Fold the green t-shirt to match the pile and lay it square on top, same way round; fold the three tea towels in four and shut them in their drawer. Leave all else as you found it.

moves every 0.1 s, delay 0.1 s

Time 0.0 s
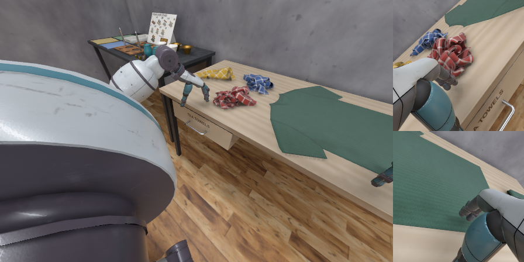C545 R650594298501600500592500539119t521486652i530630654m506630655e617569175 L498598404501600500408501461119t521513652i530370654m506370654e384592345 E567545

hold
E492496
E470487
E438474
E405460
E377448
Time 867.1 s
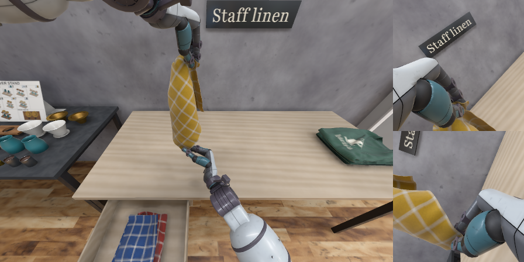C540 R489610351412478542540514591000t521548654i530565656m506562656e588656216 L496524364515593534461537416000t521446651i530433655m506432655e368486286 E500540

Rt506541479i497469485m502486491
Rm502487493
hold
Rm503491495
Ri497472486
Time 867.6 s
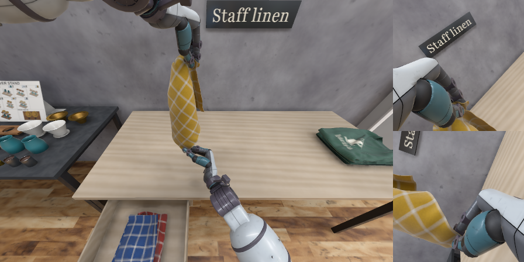C540 R489610351412478542540514591000t521550653i531562655m504557652e588656216 L496524364515593534461537416000t521446651i530433655m506432655e368486286 E500540

hold
hold
R505498500501500497500 L496501500500501500500
R511496501501500494500e528490512 L492502501
R517493502501499490500e543483520 L487503501500501499500
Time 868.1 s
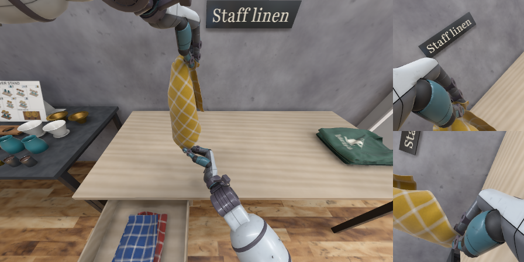C540 R490609351411480542540513591000t520550653i530562655m504557652e594654218 L495524365515593534460537416000t521446651i530433655m506432655e366487285 E500540

R521491502501498488500e550477524 L484504502500502499500
R522489502502498486500e555471527 L481506502499503500500
R522488503502498484500 L479507502499503500500
R522487504502498484500t506539481 L479507502500503500500
R520487503502498484500 L479508502500503500500e484512487
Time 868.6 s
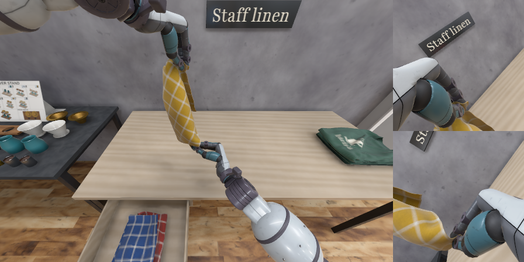C540 R501604352408501539539500592000t520551653i530563655m504557653e621638232 L486527365517593533457537418000t521446651i530433655m506432655e357494280 E500540

R518486503502498484500 L479508502500502500500e484511486
R516485504502498484500 L480508502500502499500e485513487
R514486504502498484500 L480509502500503499500
R512485505502498484500 L479509502500504500500
R511484505501498483500 L478511502500503500500
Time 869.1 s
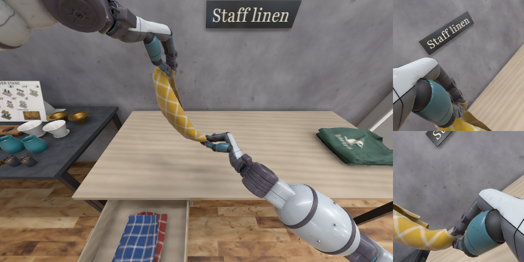C540 R510598354411526538535485593000t520552653i530563655m504557653e641617245 L475531366520593532453538420000t521446651i530433655m506432655e349501273 E500540

R510483504501498483500 L478512502500503499500
R511483504502498484500e520458523 L478512502501504499500
R509483504502498484500e516461521 L478512502501504499500e487514484
R508482504502499484500e512464521 L479513502501503500500
R508482504502499484500e509467520 L480513502500503500500
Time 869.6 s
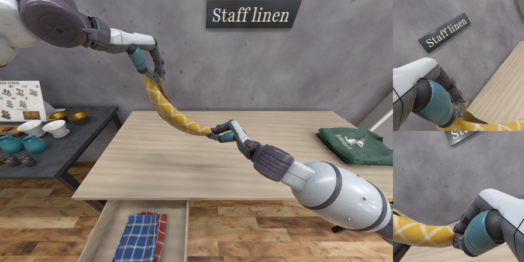C540 R516590356422550537526473593000t520553652i530564655m504558653e650596257 L464537368522592532449539424000t521446651i530433655m506432655e342510265 E500540

R507482504502498484500e506471520 L480516502500504499500
R505482505501498484500e503474521 L482515503501504499500
R502481505502498484500 L484515503501503499500
R501482505502498484500 L486514502500503500500
R501482505501498483500 L488515502500504500500
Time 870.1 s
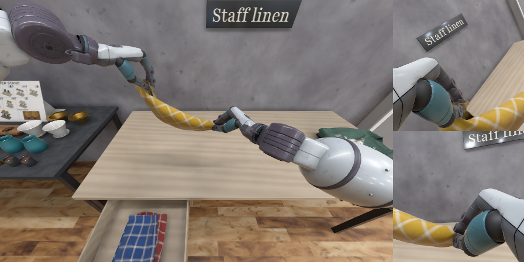C540 R519581358438569537514463592000t520554652i531564655m504558653e651583268 L454545369525591532444541427000t521446651i530433655m506432655e338517259 E500540

R501482504501498484500 L489515503
R501482505502498484500t507535482 L488517503500503499500
R500482505502499484500 L489516502500503499500
R499481505502499484500e489479526 L490517502501503500500
R499482504501498483500 L491517502501503500500
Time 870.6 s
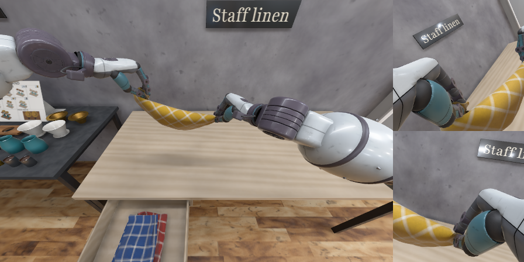C540 R520572361460583539500458591000t520554652i531565656m504559653e647573281 L448554370527591531441541431000t521446651i530433655m506432655e335523256 E500540

R500481504502498483500 L492518502500503500500
R500482504502499484500 L492518502500503499500
R499484503501499486500 L494516502500503499500
R498486503501499488500 L495514501500503500500e500503498
R499489502501499491500 L497511501
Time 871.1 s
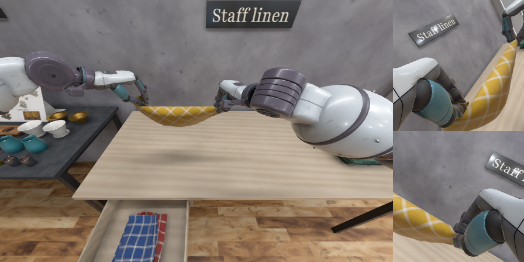C540 R521563363484590541485457589000t520555652i531565656m503560654e641564292 L444563371530591530437542435000t521446651i530433655m506432655e334527255 E500540

R500492501500499493500 L498508500501501500500
R501496500500500496500
R500498500 L500501500
hold
hold
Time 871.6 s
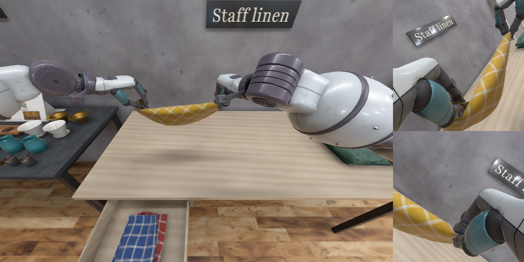C540 R521561364491591542481457589000t520555652i531565656m504559654e639562295 L443566371530590530436543436000t521446651i530433655m506432655e334528255 E500540

hold
hold
hold
hold
R499494500499499500500 L501500499
R498488500499498500500 L502501499500501500500
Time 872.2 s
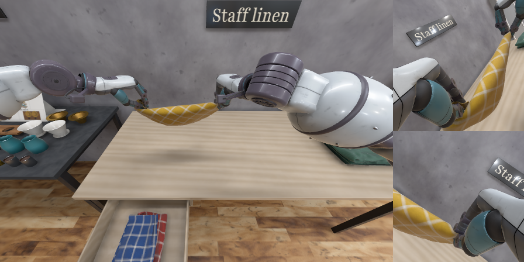C540 R521561364491591541481458589000t520555652i531565656m504559654e639561295 L444566371530590530436543436000t521446651i530433655m506432655e334528254 E500540

R497481501498496499500e498486505 L503501499
R496477501497495499500e497482506 L504502498499501500500
R495472501497495499500e496481508 L505501498500502500500
R495470501497495499500 L505502498
R495470502497495499500 L505502498500501500500
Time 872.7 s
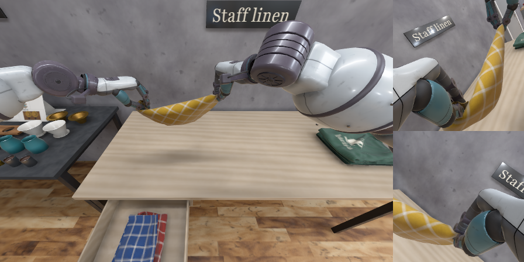C540 R519549364489592537473462589000t519555652i531565656m504559654e637553299 L446566371531591529435543437000t521446651i530433655m506432655e334528256 E500540

R495469502497494499500 L505501498500501500500
R495470501497494499500 L505502497500502500500
R495469501497494499500 L505502497
R495473501498495499500 L504502498500501500500
R496476501498496500500e495485505 L504502499
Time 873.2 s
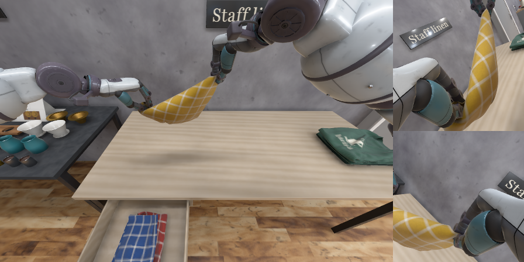C540 R516532364488594530463467587000t519555652i531565656m504560654e632545304 L449567369531591529433543439000t521446651i530433655m506432655e335528257 E500540

R497482501498497500500 L503501499500501500500
R498487500499498500500 L502500499
R499494500 L501501499
R500498500500499500500
hold
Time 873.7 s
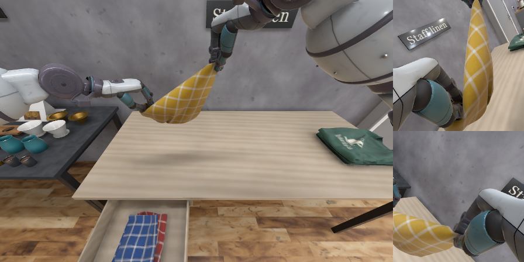C540 R515525364487595528460469586000t519555652i531565656m503560654e631541305 L450568369532591528433543439000t521446651i530433655m506432655e335528257 E500540

hold
hold
Lt505472486i498523489m501511494
Lt503488495i499511495m501504497
Lt501506501i499496499m500495499
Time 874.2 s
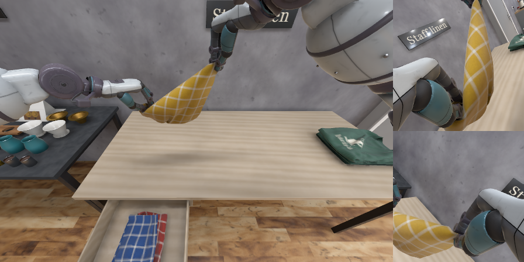C540 R515526364487595528460469586000t519555652i531565656m503560654e631541305 L450568369532590528433543439000t521446651i532433655m506432655e335528257 E500540

Lt500513502i498491500m500492500
Lt501515502i498492500m500493500
Lt500511502
Lt500503500i500498500m500499500
Li501500500
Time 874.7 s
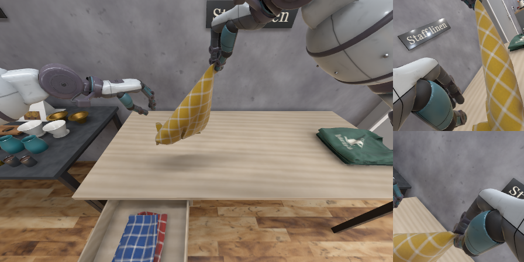C540 R515526364487595528460469586000t519555652i531565656m503560654e631541305 L450568369532591528433543439017t521461653i529424654m506424654e335528257 E500540

Lt500502500i501497500m500497500
Lt500507500i500494500m500493500
Li500494500
hold
hold
